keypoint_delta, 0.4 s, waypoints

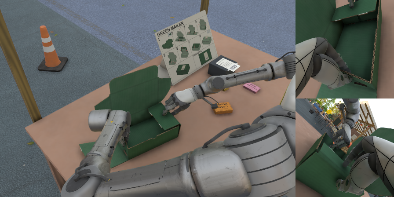R 96 856 842, -59 81 -4, -73 -55 -42, 20, tips 14 25 134, 16 76 135, 7 47 76, -11 44 67. L -96 893 714, 5 99 -9, -38 -7 -92, 0, tips 17 -39 135, 20 -54 134, 7 -48 68, -11 -46 58. Base. Camera 938, 0 67 74, 100 0 0

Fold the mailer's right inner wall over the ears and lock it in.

R474497483529509516553539530t500506499i501492499m500500497r500501497 L500508501503500494503500494t502480493i501512494m500500500r500499502 B500500501
